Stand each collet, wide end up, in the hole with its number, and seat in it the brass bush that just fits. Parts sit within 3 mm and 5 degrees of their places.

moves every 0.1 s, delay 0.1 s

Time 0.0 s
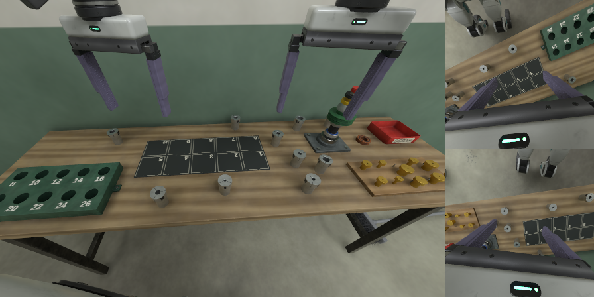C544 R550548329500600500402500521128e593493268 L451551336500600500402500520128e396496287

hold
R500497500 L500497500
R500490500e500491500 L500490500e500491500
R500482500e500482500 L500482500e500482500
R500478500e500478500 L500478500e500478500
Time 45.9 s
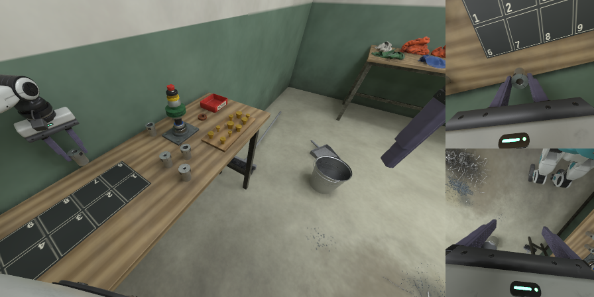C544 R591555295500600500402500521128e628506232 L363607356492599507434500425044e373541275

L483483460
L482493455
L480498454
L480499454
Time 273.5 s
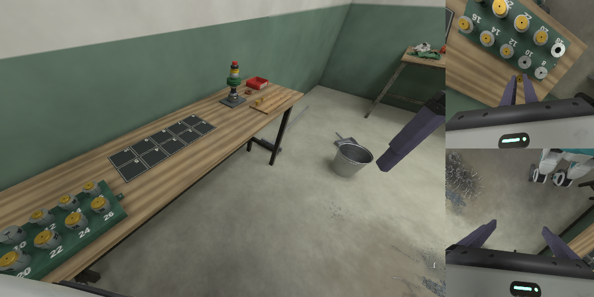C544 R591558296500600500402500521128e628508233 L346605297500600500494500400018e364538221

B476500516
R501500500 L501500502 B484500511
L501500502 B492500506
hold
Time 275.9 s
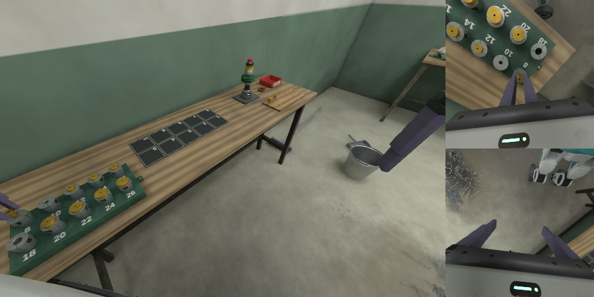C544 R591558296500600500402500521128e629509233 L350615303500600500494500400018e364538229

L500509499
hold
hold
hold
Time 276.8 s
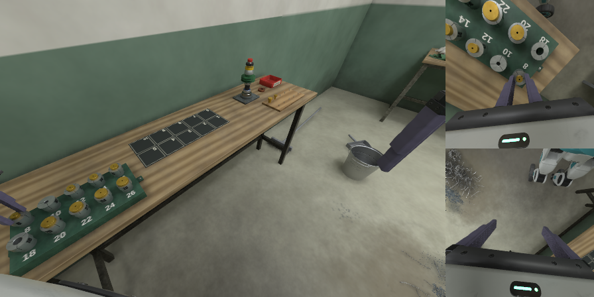C544 R591558296500600500402500521128e629509233 L350618302500600500495500400028e364538230

L500488500
L500483499
L500483500499500500500
L500488501e500502502
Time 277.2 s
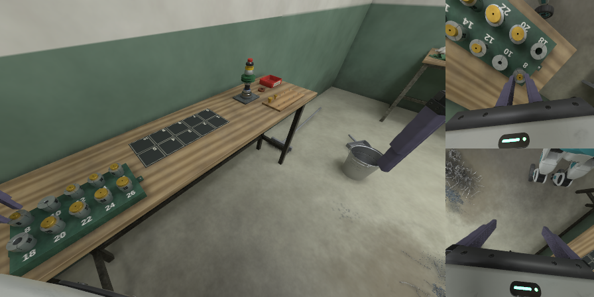C544 R591558296500600500402500521128e629508233 L350613302500600500494500400028e364537229

L500495501e500503501
L500499500
hold
hold
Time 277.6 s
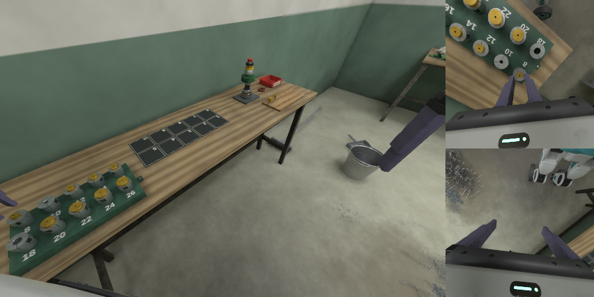C544 R591558296500600500402500521128e629508233 L350611302500600499494499400028e364538229

hold
hold
L500500501
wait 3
B502500499
B508500495
B515500489
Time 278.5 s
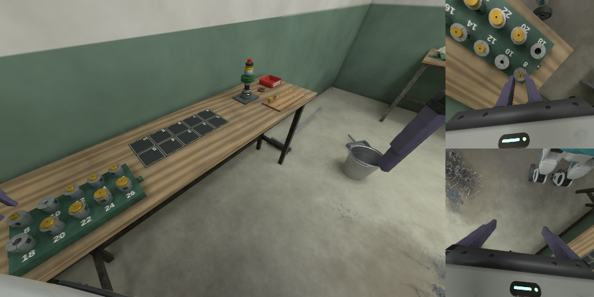C544 R591558296500600500402500521128e628509233 L350611303500600500494500400028e364538228

B523500483
B530499478
L501500501 B537499473
B544499468
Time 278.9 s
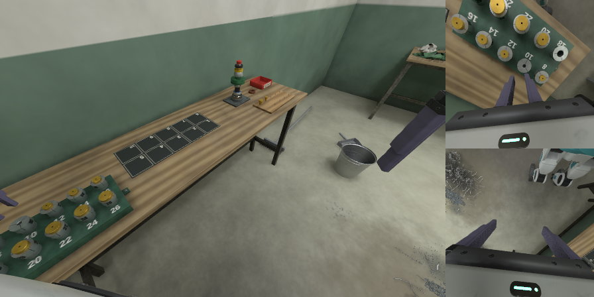C544 R591558296500600500402500521128e629509233 L350611303500600500494500400028e364538230

L501500502 B550498464
R501501500 B554498461
B559498457
B563497454
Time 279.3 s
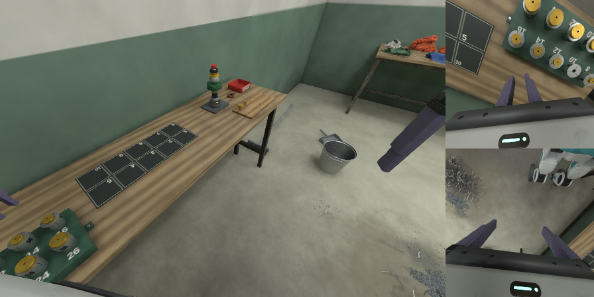C544 R591558295500600500402500521128e629509233 L350611303500600499494499400028e364538230

R500500501 B565497452
B567497451
B569497450
B569497450
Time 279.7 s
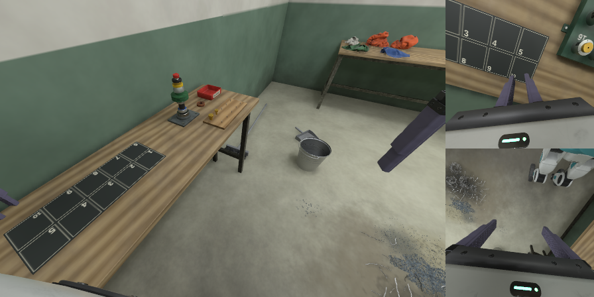C544 R591558295500600500402500521128e629509233 L350611303500600499494499400028e364538230

B568497450
B567497451
B565497453
B562497455
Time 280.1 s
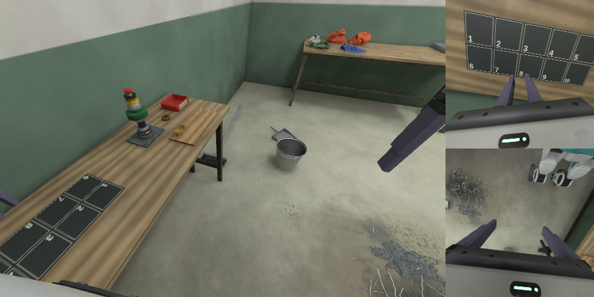C544 R591558295500600500402500521128e628509231 L350611303500600499494499400028e363538224

B557497458
B552498461
L500500499 B547499465
B542499470
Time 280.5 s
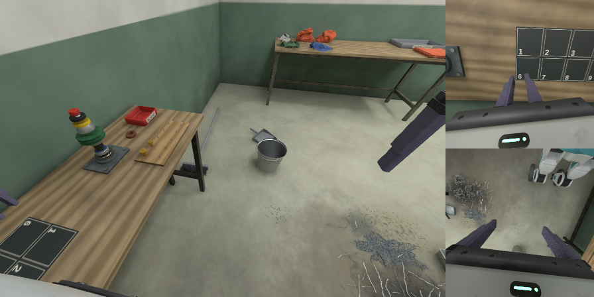C544 R591558295500600500402500521128e629509232 L350611303500600499494499400028e363538230

B535499475
B528499479
L499499498 B520500485
R499499500 B513500491
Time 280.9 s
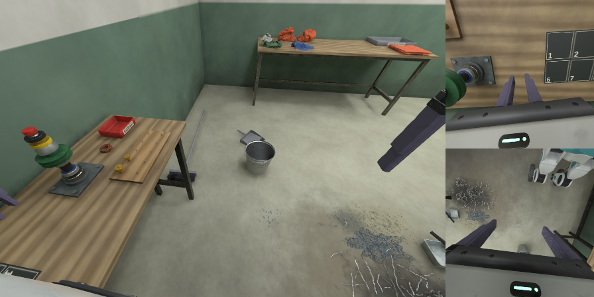C544 R591558295500600500402500521128e628509232 L350611303500600499494499400028e363538229

B505500496
L500500499
hold
hold
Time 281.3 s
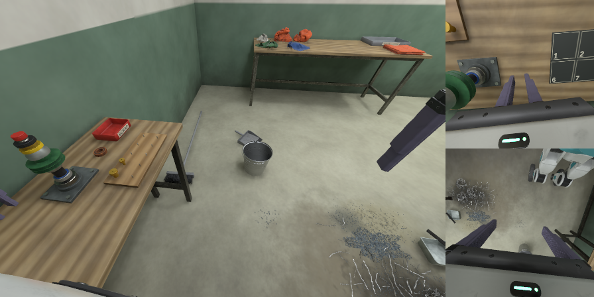C544 R591558296500600500402500521128e628508233 L350611303500600499494499400028e364538230

hold
hold
hold
L509500500
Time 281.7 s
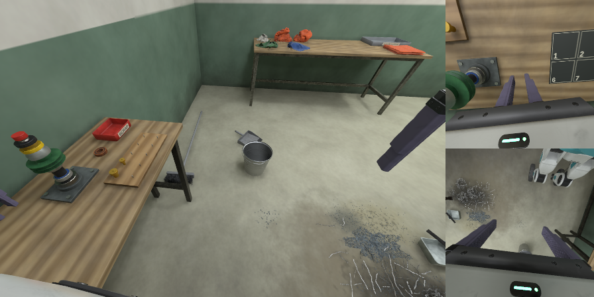C544 R591558296500600500402500521128e629508233 L351611303500600499495499400028e364538229

L521500501
L533500502
L543500504
L547500509
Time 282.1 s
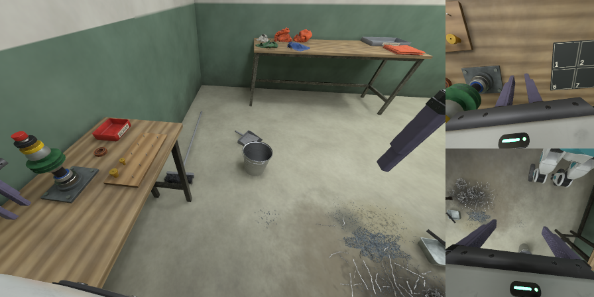C544 R591558296500600500402500521128e628508233 L364611304499600500494500400028e364537229

L548500514
L545500521
L541500527
L535500535
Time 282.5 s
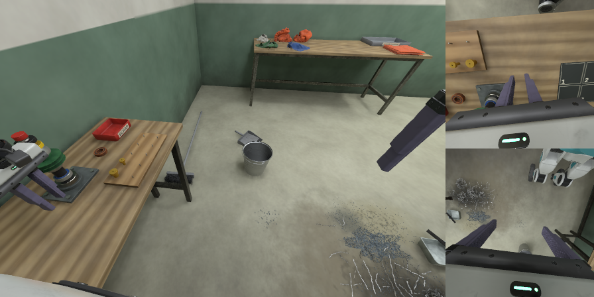C544 R591558296500600500402500521128e628508233 L384611313499600499494499400028e363536241

L528500541
L520500545
L513500548
L509500550
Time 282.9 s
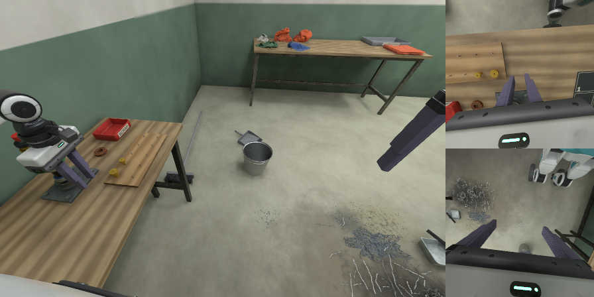C544 R591558296500600500402500521128e628508233 L393611332500600499495499400028e367537263

Re500500500 L507500550e518497542
L505501550502500500500
L505501550
L504506543
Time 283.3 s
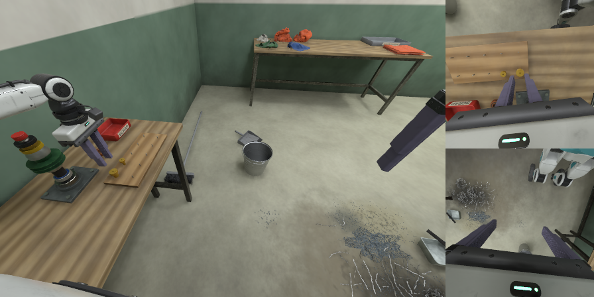C544 R591558296500600500402500521128e628508233 L396611355500600499495499400028e377537283

L503510535
L501513520
L500514507
L499509501
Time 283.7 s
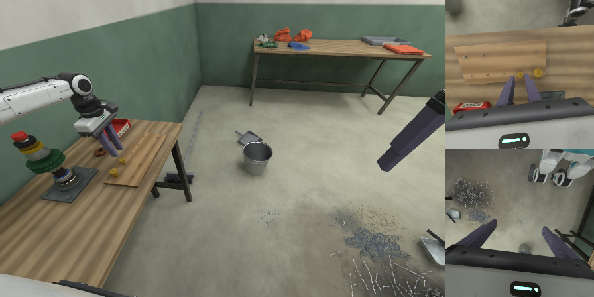C544 R591558296500600500402500521128e628508233 L398616364500600500495500400028e385539291

L499503500
hold
hold
hold
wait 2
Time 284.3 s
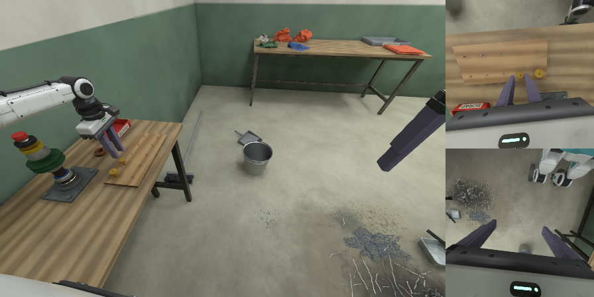C544 R591558296500600500402500521128e628508233 L397617364500600500495500400028e384539291

L499500499
hold
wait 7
L500507500
L499514499
